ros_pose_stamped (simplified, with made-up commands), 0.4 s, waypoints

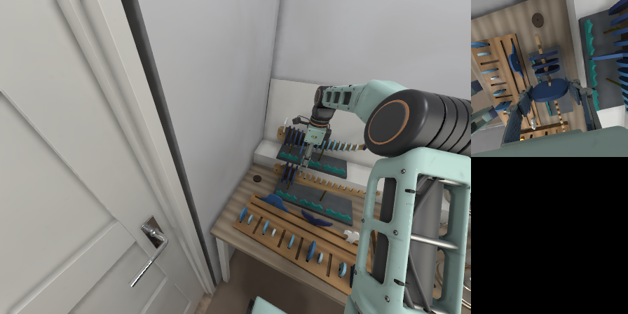R 611 140 225, 0 0 -100, 100 0 0, 77. Base. Camera -4 173 699, 69 34 -64, 44 -90 0
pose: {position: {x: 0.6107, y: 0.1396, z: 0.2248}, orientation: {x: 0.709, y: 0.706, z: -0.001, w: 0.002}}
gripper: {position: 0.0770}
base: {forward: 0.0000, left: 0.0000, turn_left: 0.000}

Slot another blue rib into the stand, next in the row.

pose: {position: {x: 0.6102, y: 0.1401, z: 0.1888}, orientation: {x: 0.709, y: 0.706, z: 0.004, w: -0.001}}
gripper: {position: 0.0694}
base: {forward: -0.0001, left: 0.0000, turn_left: 0.000}
